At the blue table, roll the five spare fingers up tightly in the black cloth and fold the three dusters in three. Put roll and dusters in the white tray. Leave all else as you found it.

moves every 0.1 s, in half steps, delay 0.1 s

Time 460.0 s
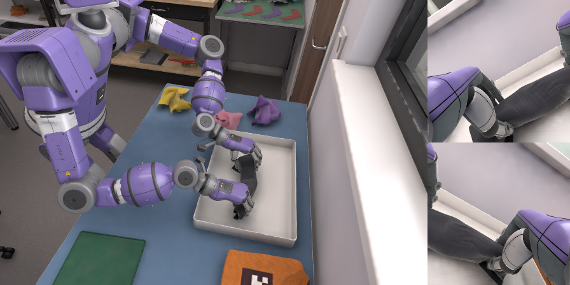C544 R528680368545589497586456475013t515523626i520552626m503550627r487548622e412656361 L536678407540589481411543517038t516489625i521435626m504437627r487439621e497614488

R494500502501498504500 L494500500501502504500
R498500501501500504500
L498500501501500502500
hold
hold
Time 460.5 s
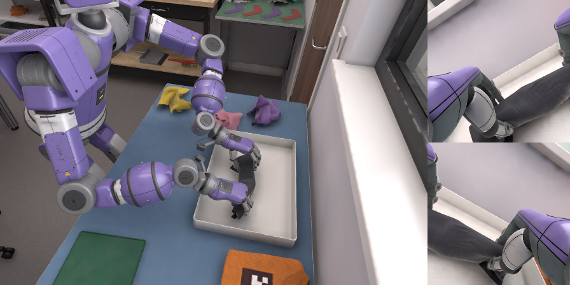C544 R528680369542591498588459475013t515523626i520552626m503550627r487548622e413655360 L534679407537591481410541518038t516489625i521435626m504437627r487440621e497613489

hold
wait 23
R500498500499500498500 L500498500
R500496500 L502496499499500498500
R504492499499500496500 L504490501499500496500
R506488498498500494500 L506488500498500494500
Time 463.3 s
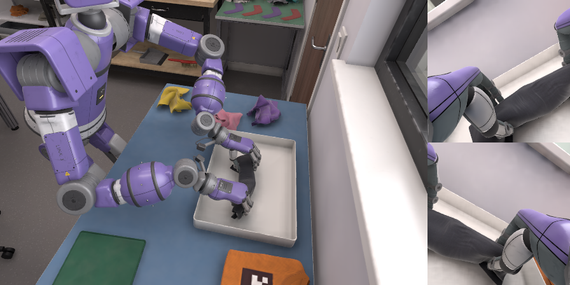C544 R528679369543590498587458475013t515523626i520552626m503550627r487548622e412655360 L535678407538591481411541518038t516489625i521435626m504437627r487440621e497613489

R508486497498502494500 L508484499498498494500e503492497
R508486497497502492500 L510484499498498494500e503490495
R509484497497500492500 L509482497497500492500
R509486497497500492500 L509484497497500492500
R509486497497502492500 L509486497497498492500
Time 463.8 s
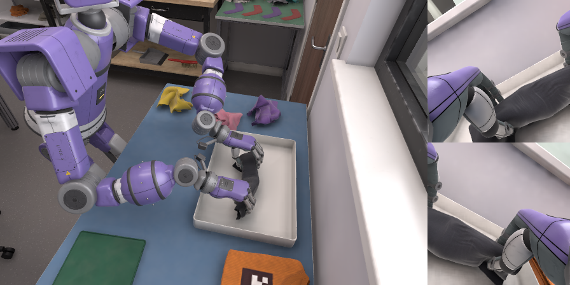C544 R530676368548588496585453475013t515523626i520552626m503550627r487548622e413655361 L537674406543588480413546516039t516489625i521435626m504437627r487439621e498611488

R509486497497502492500 L511484496497498492500
R509488497497500492500 L510486499497500492500
R512488498499500492500 L512486498497500492500
R512488498499500492500 L512486498499498492500
R511488496497502492500 L512486498499498492500
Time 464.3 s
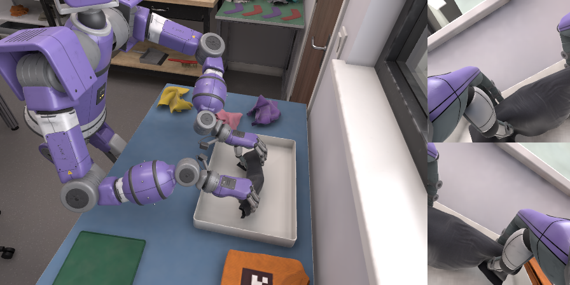C544 R533672367554584494581446476013t515523626i520552626m503550627r487548622e414656363 L540671405549584478416553515039t516489625i521435626m504437627r487439621e498611488

R511488496497502492500 L512488498497498492500
R512490498497500492500 L512490498497500492500
R512490498497500492500 L512490498497500492500
R513490496499502492500 L514488497497498492500e502494493
R513488496499502490500 L514488497497498492500
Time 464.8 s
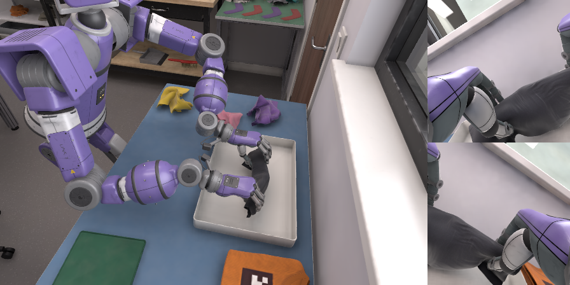C544 R536669366560580492577441476013t515523626i520552626m503550627r487548622e415657365 L544668405555580477420559513038t516489625i521435626m504437627r487439621e498612487

R513490496497500492500 L513488496497498492500
R514490497497500492500 L513490496497500492500
R516490497497500492500 L514490497499500492500
R516492497497502492500 L514490497499498492500
R515494495497502492500 L515490495497498492500
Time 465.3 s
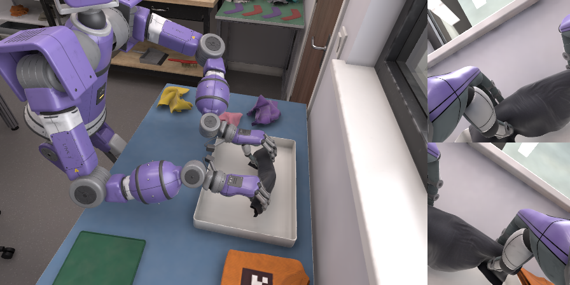C544 R541666365565575491572434477013t515523626i520552626m503550627r487548622e418657367 L548665404561576477424564512038t516489625i521435626m504437627r487439621e498611485

R515494495499500492500 L516494497497498492500
R516494497499500492500 L516494497497500492500
R518496496497502492500 L516496497497500492500r501501500
R518498496497502492500 L518498496497498492500
R520500496497502491500 L520500496499498490500
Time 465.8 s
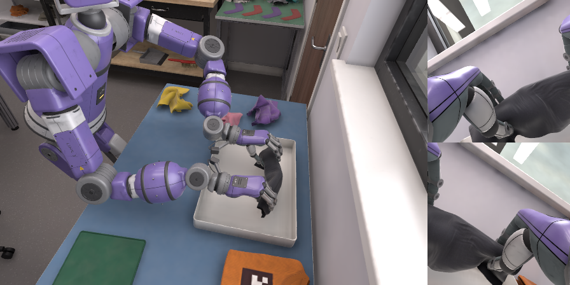C544 R545665364570570489567429477013t515523626i520552626m503550627r487548622e421658371 L552663402566571476429570510038t516489625i521435626m504437627r487439621e497612484

R522504495499500490500 L522500495499500490500e498504482
R523506494499500490500 L522506497497500491500
R522508495497502492500 L522506495497498492500
R511512496499502496500 L514510497499498496500
R504514499499500498500 L506512500
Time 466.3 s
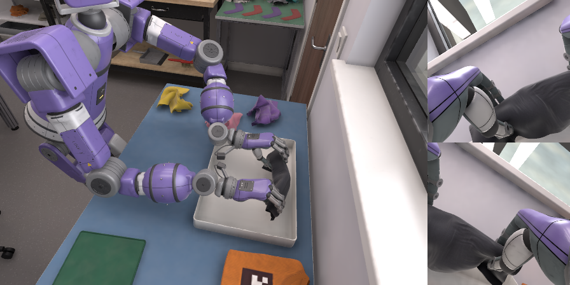C544 R551666363576564487561424478013t515523626i520552626m503550627r487548623e426659378 L558664401572565475435575508038t516489625i521435626m504437627r488439621e496615479

R500518500 L500518500499500498500
R500522500 L500522500
R499526498 L498524501
R498524501 L498522501
R494522502501500504500 L494522502499500504500
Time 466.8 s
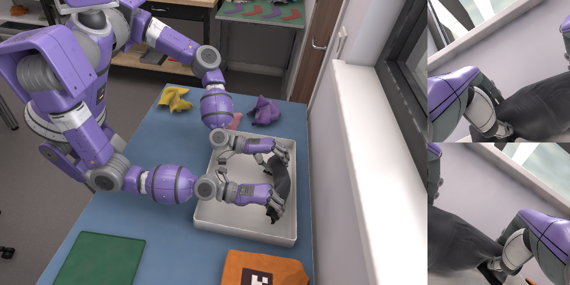C544 R552671362576563487560423479013t515523626i520552626m503550627r487548623e427659382 L559669401573564475436576508038t516489625i521435626m504437627r488439622e494618477

R490520501503500508500 L491520503501500508500e500500500
R488516502503500508500 L489516504503500508500
R486512503501500508500 L486512503503502508500
R484510503501500508500 L483512506501502508500
R482508504503500508500 L483508506501500508500
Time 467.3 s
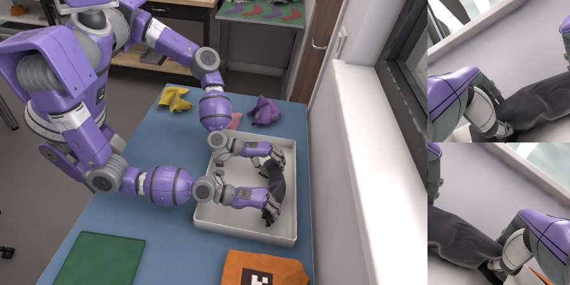C544 R549677363573568488564427478013t515523626i520552626m503550627r487548623e425660381 L556674401569568476432572509038t516489625i521435626m504437627r488439622e494619478

R480508504502498506500 L480508504503500508500
R482504504502498506500 L482504504502500506500
R489502504501500504500 L489502504501500504500
R492500501 L492500503
R496500501501500502500
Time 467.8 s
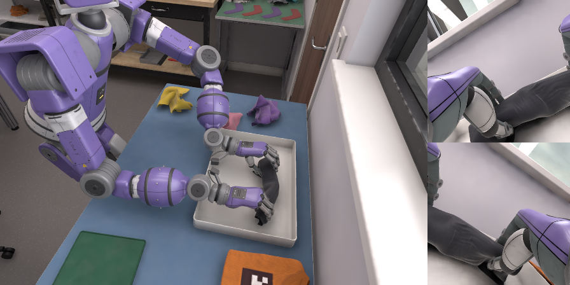C544 R545678364569572490568431477013t515523626i520552626m503550627r487549623e420660377 L552676402565572476428568510038t516489625i521435626m504437627r488439622e494619480

hold
hold
hold
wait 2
R497500499 L498500501
R496500499 L494500502
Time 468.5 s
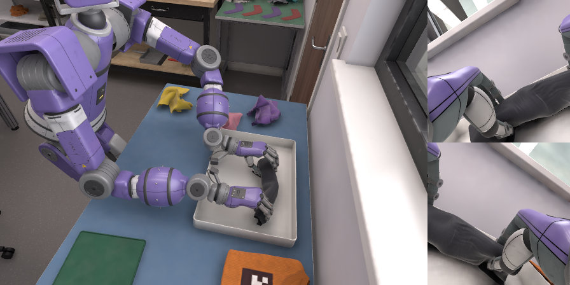C544 R544678364568572490569431477013t515523626i520552626m503550627r487549623e420660376 L552676403565573476427568510038t516489625i521435626m504437627r488439622e494619480

R492500503 L491502503499500503500
R489500504 L489502504
R484500503501500502500 L485502505501500502500
R484500503501500504500e484498484 L482502504501500504500e503494503
R484502503 L482504504501500504500
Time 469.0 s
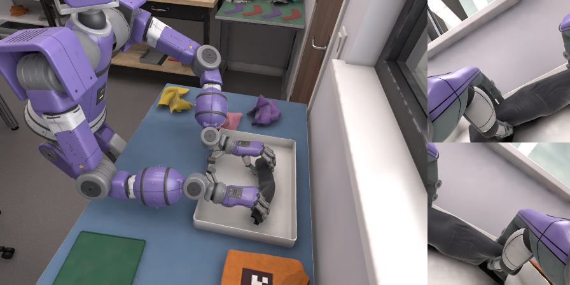C544 R542678365568573490570432477013t515523626i520552626m503550627r487549623e418660376 L549677404563574476426567511038t516489625i521435626m504437627r488439622e494620482

R484502503499500503500 L484504503501500504500
R484502503499500504500 L482506504501500504500
R484500503502500506500 L485502505501500504500
R484502503502498506500 L485502505502502506500
R485502505502498506500 L487502504500502506500
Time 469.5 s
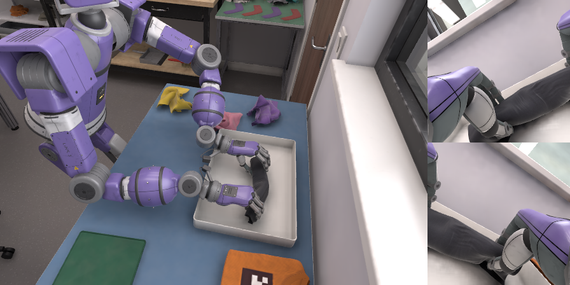C544 R537679366565576491572435477013t515523626i520552626m503550627r487549623e414660373 L544678405561576477424564512038t516489625i521435626m504437627r488439622e494619483

R486502503502500506500 L486502503500500506500
R486502503502500506500 L486502503503500508500
R488502502500500506500 L488502502503500508500
R488502502501500508500 L488502502502500506500
R489502504503500508500 L489502504502500506500
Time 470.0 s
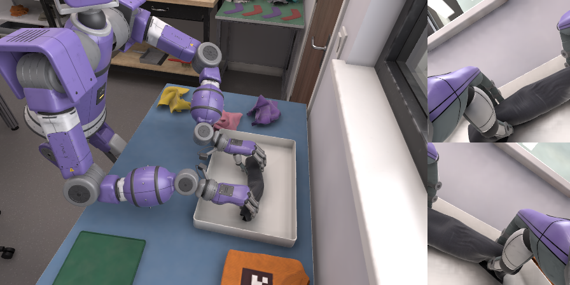C544 R534680367561579492576440476013t515523626i520552626m503550627r487548623e411660370 L541679405556580478420559513038t516489625i521435626m504437627r488439622e495619485

R491502503502498506500 L489502504500502506500
R490502501502498506500 L491500503500502506500e506490504
R490500501502500506500 L492500503502500506500
R492500501500500506500 L492500501502500506500
R492500503500500506500 L490502501503500508500
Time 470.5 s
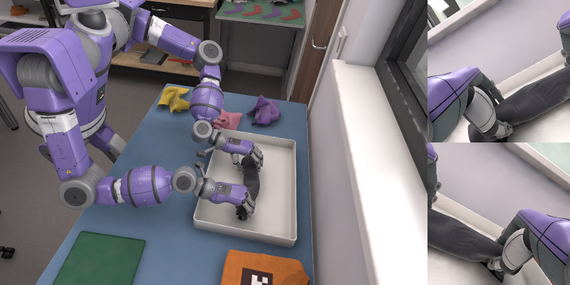C544 R531681368556583494580444476013t515523626i520552626m503550627r487548623e410659366 L538680406551583479417554514038t516489625i521435626m504437627r488439622e496617486

R492500503503500508500 L491502503503502508500
R492502503503500508500 L492500503500502506500
R492500501502498506500 L492500503500500506500r500502499
R492500501502498506500 L492502503502500506500
R492500501502500506500 L494502502502500506500
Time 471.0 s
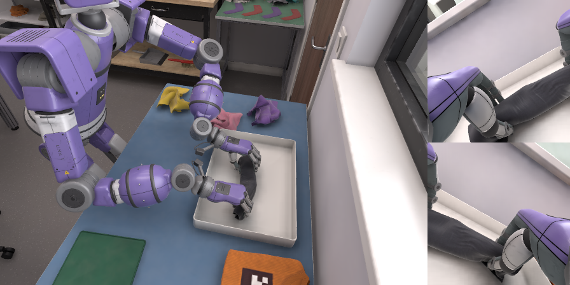C544 R528681368551586496583450476013t515523626i520552626m503550627r487548623e410657364 L535680407546587479414549515038t516489625i521435626m504437627r488439621e496616488

R494500502502500506500 L494500502502500506500
R496500501500500506500 L494500502502500506500
R496500501500500506500 L494502502503502508500
R496500501502500506500
R496500501502500506500 L496500501499500504500
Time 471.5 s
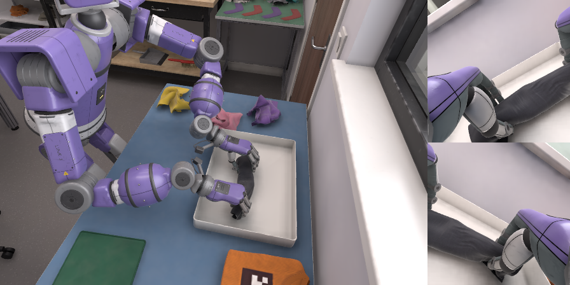C544 R527681369546589497586455475013t515523626i520552626m503550627r487548623e410656362 L534681407540589480412544517038t516489625i521435626m504437627r488439621e496615488

L496500499501500504500
hold
hold
L500498500
hold
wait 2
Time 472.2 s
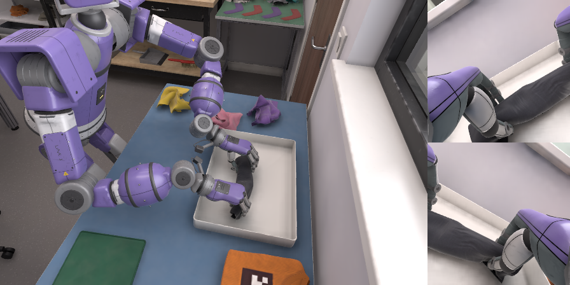C544 R526681369544590497586456475013t515523626i520552626m503550627r487548623e410656361 L533681407539590481411542517038t516489625i521435626m504437627r488439621e497615489

R498500501501500502500 L500500500499500503500
hold
R498500501501500504500 L498500501501500502500
R498502501 L496500501501500504500
R498502501502498506500 L496500501502500506500
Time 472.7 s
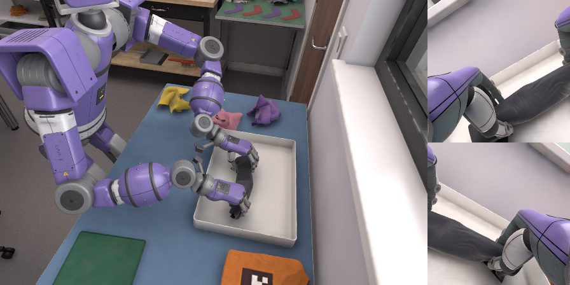C544 R526681369543590498587458475013t515523626i520552626m503550627r487548623e411656360 L533681407537591481410541517038t516489625i521435626m504437627r488439621e497615489

R496502501500498506500 L497502503500502506500
R496502501500500506500 L497502503500502506500
R496502501502500506500 L497502503502500506500
R496502501503500508500 L496502501502500506500e503490497
R496502501503500508500 L496502501502500506500
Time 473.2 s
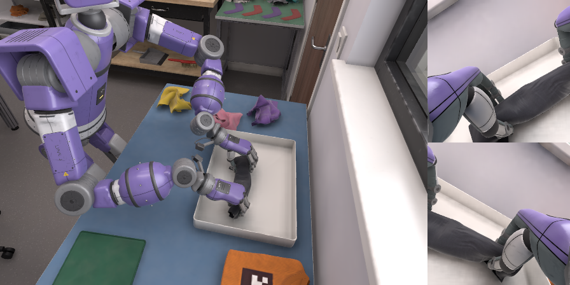C544 R525682369538593499590463475013t515523626i520552626m503550627r487548623e412655359 L532682408532593482408535518038t516489625i521435626m504437627r488439621e497614490

R496502501502500506500 L497502503502500506500
R494504502500498506500 L497502503500502506500
R495504504500498506500 L496502501500502506500
R497504503503500508500 L496502501502500506500
R497504503503500508500 L496502501502500506500
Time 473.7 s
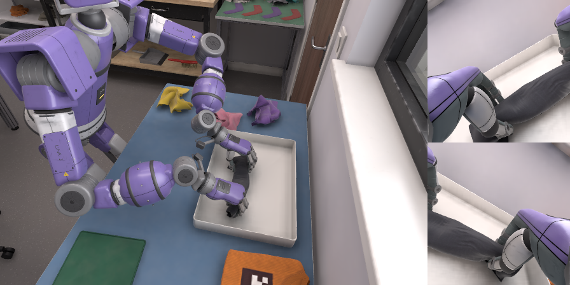C544 R523682370532595501592469475013t515523626i520552626m503550627r487548623e413654358 L531682408527595482407530519038t516489625i521435626m504437627r488439621e498612490

R494504502501500508500 L494502502503500508500
R494504502500500506500 L495502504503502508500
R495506504502500506500 L497502503502502506500
R497506503503500508500e505494490 L497502503502500506500
R496504501503498508500 L496502501502500506500
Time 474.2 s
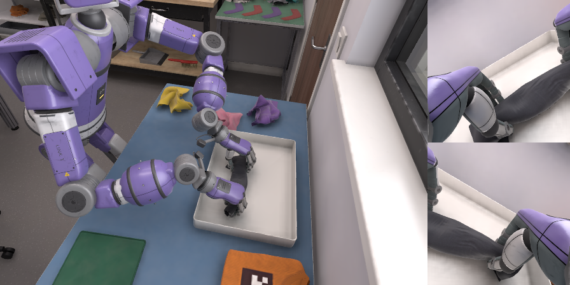C544 R522683371527596502593475475013t515523626i520552626m503550627r487548622e414653357 L529683409521596484405524520038t517489625i521435626m504437627r488439621e498611491

R496502499502500506500 L496502501502500506500
R496502501502500506500 L495504504500500506500
R497502503502500506500 L495504504500502506500
R497502503501498508500 L497504503503502508500
R497502503501498508500 L497504503503500508500
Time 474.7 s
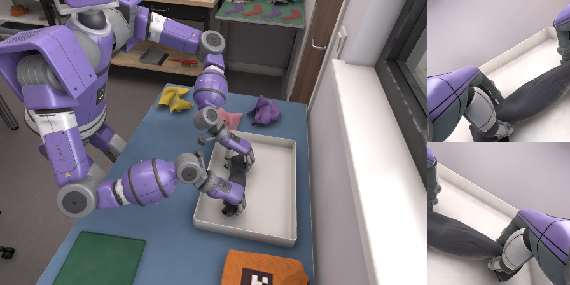C544 R521684371521598504595481475013t515523626i520552626m503550627r487548622e415652355 L528683410515598485404518521038t517489625i521435626m504437627r488439621e498611492

R496502501502500506500 L497504503502500506500
R497502503502500506500 L495504504502500506500
R495502504502500506500 L495504504502500506500
R495504504502500506500 L495506504502502506500
R495504504502500506500 L495506504502502506500
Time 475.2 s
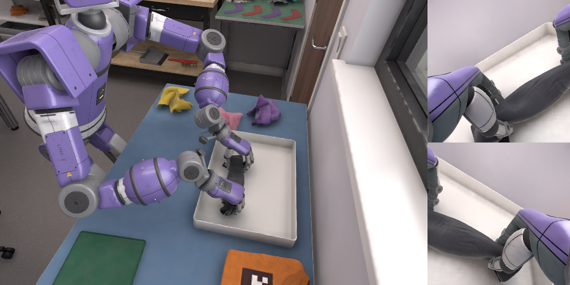C544 R519684372515599505596487475013t515523626i520552626m503550627r487548622e417651355 L527684410510599486403512522038t517489625i521435626m504437627r488439621e498610492

R495502504501498508500 L493506504502500506500
R493502504501498508500 L491506505502500506500e502492499
R493504504502500506500 L492506507502502506500
R491504505501500504500 L492506507502502506500
R491504505501500504500 L490506508502500506500
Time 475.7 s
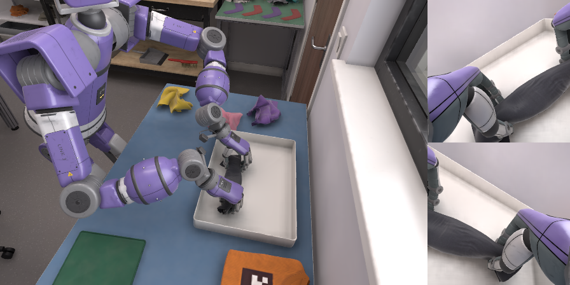C544 R518684373509599507597493476013t515523626i520552626m503550627r487548622e418651355 L525684412504599487403507523038t517489625i521435626m504436627r488439621e499608493

R491504505499500504500 L489506506501500504500
R489504506499500504500 L490506508501500504500
R489504506501500504500 L490506508
R489504506501500504500 L490506508501500502500
R491504505501500504500 L490506508503500503500
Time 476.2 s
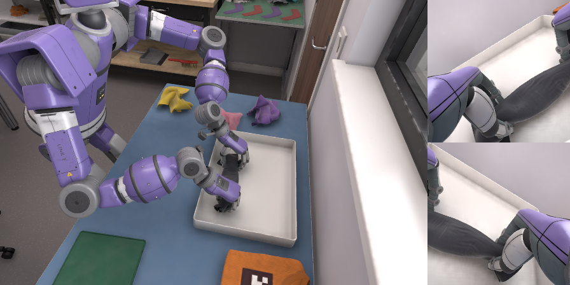C544 R515685375506600508597496476013t515523626i520552626m503550627r487548622e418651355 L522684413500599488403503523038t517489625i521435626m504436627r488439621e499608495

R493504504 L492506507
R495504504 L495506504
R496504501 L497506503500500500500
hold
hold
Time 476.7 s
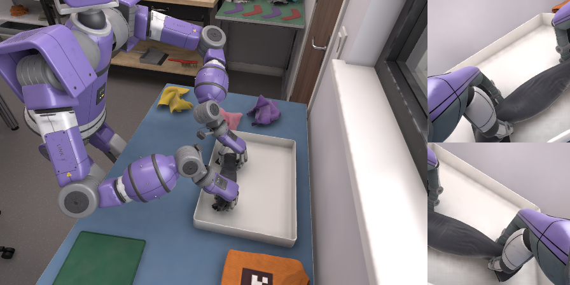C544 R514685376505600508597497476013t515523626i520552626m503550627r487548622e417651355 L521685414499599489403502523038t517489625i521435626m504436627r488439621e499608495

hold
hold
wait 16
L500500500500500500500
hold
hold
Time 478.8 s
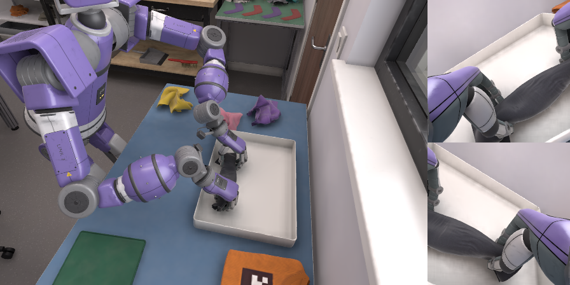C544 R514685376505600508597497476013t515523626i520552626m503550627r487548622e417651355 L521684414499599489403501523038t517489625i521435626m504436627r488439621e499608495

hold
L500500500
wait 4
R498504501 L500502500
L498506501
R496504501t501527493i500488495m501494496r500500499 L497508503
Rt500522496i501494498m501499498r500503499
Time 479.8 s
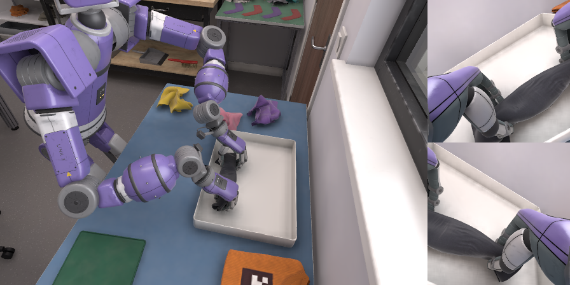C544 R513685376505600508597497476013t515523626i520552626m503550627r487548622e417651355 L521685414499599488403502523038t517489625i521435626m504436627r488439621e499608496

R496506501t500512498i501505499m501509499r500511500 L496508501
Rt499513498i500504499m501505499r501506500 L496508501r500501500
R498504501t499509498i499505498m501507499r501509499 L494508502t499477497i500509497m500508497r500499500
R497502499t500508498m500504499r500503500 Lt498482498i500503498m500501498r500495500
R497502499t500503498i500505498m500508499r500506500 L495508504t498491500i500493500m500491499r500489500
